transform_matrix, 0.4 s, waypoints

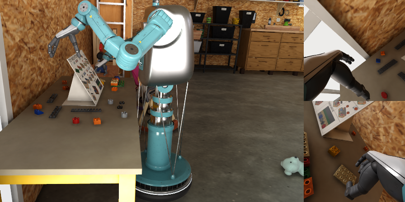R 433 -493 760, 0 0 -100, 84 54 0, 36, tips 15 12 112, 15 82 113, 6 43 74. L 501 328 1041, 0 0 -100, -100 -8 0, 96, tips 15 12 123, 21 -106 124, 4 -106 125. Base. Camera 222 1543 1223, -10 -95 -31, -100 9 5
right matrix: -0.538 0.843 -0.002 0.433 0.843 0.538 0.000 -0.493 0.001 -0.002 -1.000 0.760; gripper: 0.036; thumb: 0.015 0.012 0.112; index: 0.015 0.082 0.113; middle: 0.006 0.043 0.074
left matrix: 0.081 -0.997 0.003 0.501 -0.997 -0.081 0.003 0.328 -0.003 -0.003 -1.000 1.041; gripper: 0.096; thumb: 0.015 0.012 0.123; index: 0.021 -0.106 0.124; middle: 0.004 -0.106 0.125
base: 0.000 0.000 0.000

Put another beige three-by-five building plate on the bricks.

right matrix: -0.537 0.844 -0.003 0.432 0.844 0.537 0.000 -0.493 0.001 -0.002 -1.000 0.720; index: 0.015 0.081 0.113; middle: 0.006 0.044 0.075
left matrix: 0.081 -0.997 0.002 0.501 -0.997 -0.081 0.003 0.328 -0.003 -0.003 -1.000 1.041
